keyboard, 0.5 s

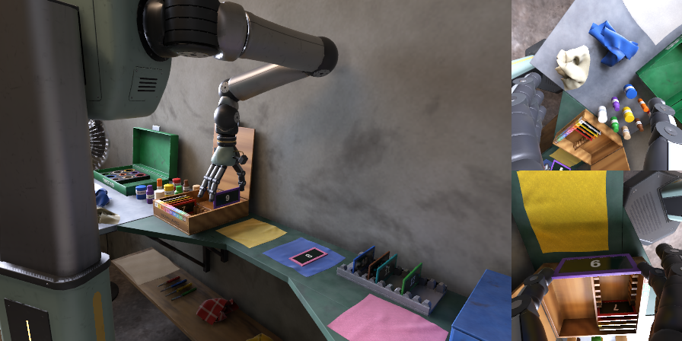R -86 313 998, 0 100 1, -71 1 -70, 103, tips 0 -63 145, 23 77 145, 0 58 147, -23 85 142. L -601 151 1177, 0 100 -1, 8 1 100, 126, tips 0 76 145, 23 -74 147, 0 -74 147, -23 -74 147. Base. Camera 454, 1 24 97, 100 -2 0

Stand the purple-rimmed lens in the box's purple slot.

R> a78 f1 w42 x15
